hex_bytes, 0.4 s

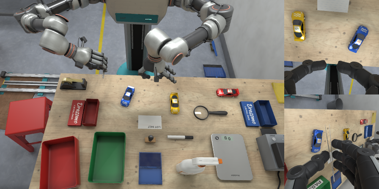R -160 680 506, 71 71 6, 71 -71 -2, 3, tips 0 -12 145, 23 9 146, 0 9 146, -23 9 147. L 70 697 456, 0 100 0, -100 0 1, 16, tips 0 18 129, 23 -102 129, 0 -16 131, -23 -103 129. Base. Camera 921, 3 88 47, 100 -3 0

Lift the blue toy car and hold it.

800800800800800800FEF8008008008008008008008008008008008007FE8007F780080080009B800A9D8C08009588CD8005428B18009648D2800800800
